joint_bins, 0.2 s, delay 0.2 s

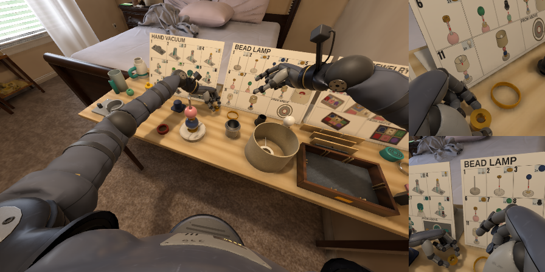R joints 88 56 -78 113 69 -45 91, 580 -101 243, 11 76 -64, 99 -14 0, 43, tips 15 7 125, 15 87 126, 6 44 74, -10 40 66, -21 39 59. L joints 66 20 -58 51 100 -62 -7, 667 42 49, -35 -51 -79, -82 57 0, 15, tips 15 -26 124, 15 -67 125, 7 -44 67, -10 -41 60, -21 -40 55. Torso joints 574. Base. Camera 124 12 508, 60 10 -79, 16 -99 0

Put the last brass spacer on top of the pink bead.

128 128 128 128 128 128 128 114 128 128 128 128 128 128 128 128 128 128 128 128 128 128 128 131 148 131 163 122 127 159 1 128 127 128 128 130 128 128 128 127 127 128 127 128 127 127 128 128 128 128
